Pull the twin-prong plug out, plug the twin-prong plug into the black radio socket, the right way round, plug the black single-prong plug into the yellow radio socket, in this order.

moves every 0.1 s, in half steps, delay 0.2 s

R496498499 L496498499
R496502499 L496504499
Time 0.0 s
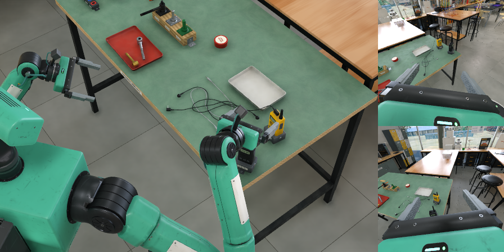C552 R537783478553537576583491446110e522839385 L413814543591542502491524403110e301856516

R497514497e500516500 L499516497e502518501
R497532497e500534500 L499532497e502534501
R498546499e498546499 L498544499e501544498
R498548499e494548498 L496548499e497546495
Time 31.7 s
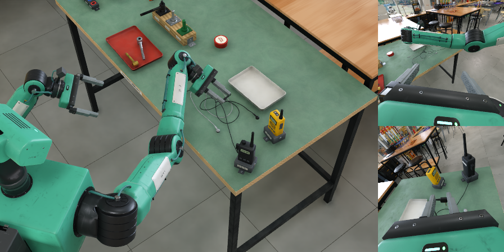C552 R525864568580544460447521418029e468849498 L412834543591542502491524403110e301876516

R569472483466472474500
R566478484470476477500
R567494482478482482500
R565512484487490489500
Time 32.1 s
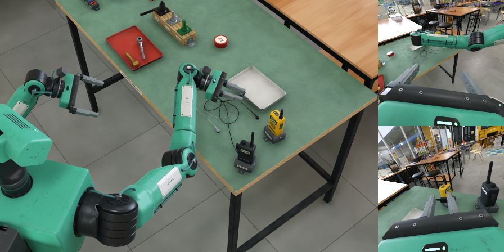C552 R540858565594518470469506405029e479857490 L412834543591542502491524403110e301876516

R551520485
R537518489499498497500
R519510494
hold
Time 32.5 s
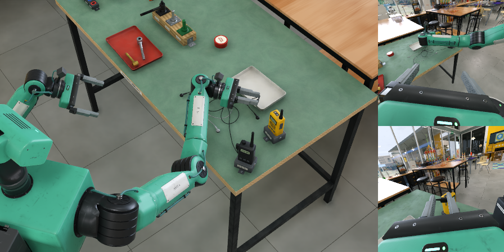C552 R553861562597508475475499403029e487860483 L413834543591542502491524403110e301876516

hold
hold
hold
hold
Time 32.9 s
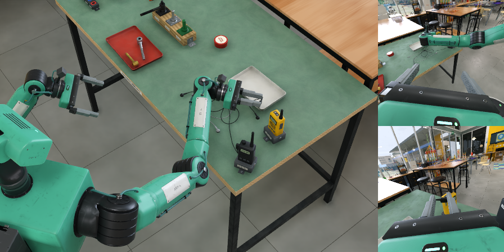C552 R554861562597508476476499403029e488860482 L412834543591542502491524403110e301876516

R497496497
hold
hold
hold
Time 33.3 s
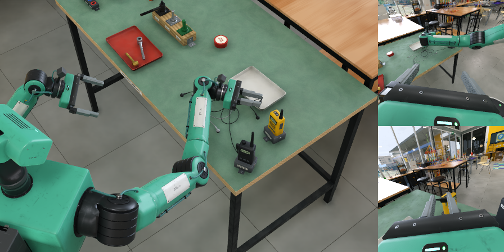C552 R554861562597508476476499403029e488860482 L413834543591542502491524403110e301876516

hold
R513498494
R527498488502500501500
R541498484
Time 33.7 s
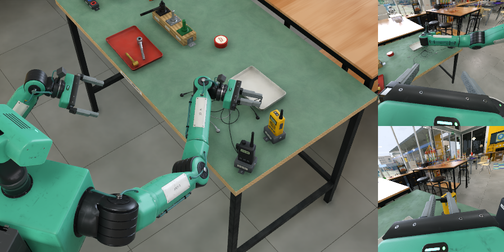C552 R554861562597508476476499403029e488860482 L412834543591542502491524403110e301876516

R550500483
R546500484
R536500487
R524500491
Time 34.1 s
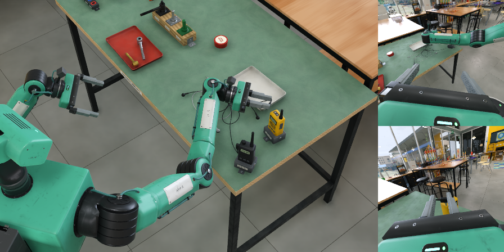C552 R564862559597509476476500403029e491859481 L413834543591542502491524403110e301876516

R515498494
hold
hold
hold
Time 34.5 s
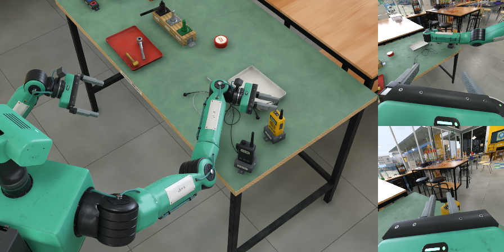C552 R569862557597509476476500403029e493858480 L413834543591542502491524403110e301876516

R499498497
hold
hold
hold
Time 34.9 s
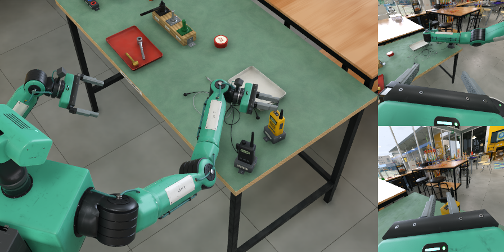C552 R569862557597509476476500403029e494858480 L413834543591542502491524403110e301876516

hold
R499498497
R499500497
R499502497
R499502497
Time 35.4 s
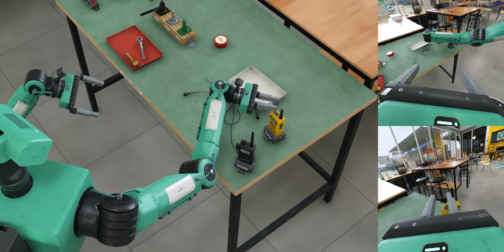C552 R569862557597509476476500403029e494858480 L413834543591542502491524403110e301876516

R499504497
R497504497501500503500
R497502497
R499502497
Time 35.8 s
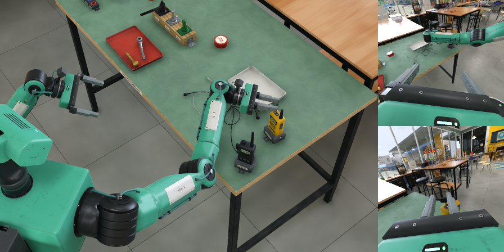C552 R569864557597509476476500403029e493858480 L413834543591542502491524403110e301876516

R499502497
R499502497
R499504497
R499504497
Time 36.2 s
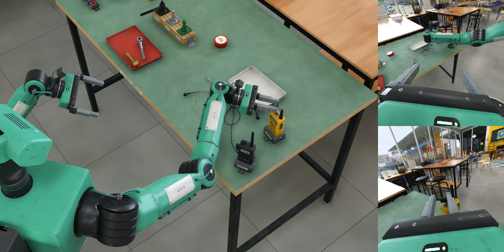C552 R569865557597510476476500403029e493858480 L413834543591542502491524403110e301876516

R499506497
R499506497
R499496497
R499492497500500500500
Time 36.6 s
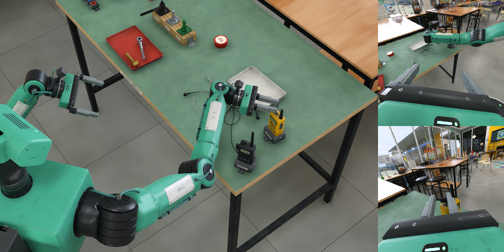C552 R569865557597509476476500403029e493858480 L412834543591542502491524403110e301876516

hold
hold
hold
hold
R499496497500498500510
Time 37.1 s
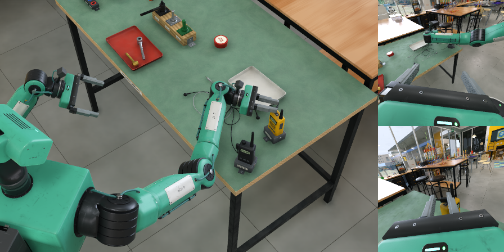C552 R569865557597510476476500403029e493859480 L413834543591542502491524403110e301876516

hold
hold
hold
R497492497499500497500
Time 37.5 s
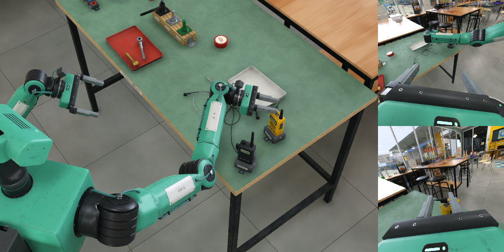C552 R569865557597510477476500403039e493859479 L413834543591542502491524403110e301876516

R497482497499500491500
R500478494497500489500
R502484488497500489500
R502492488499500489483
R501498492
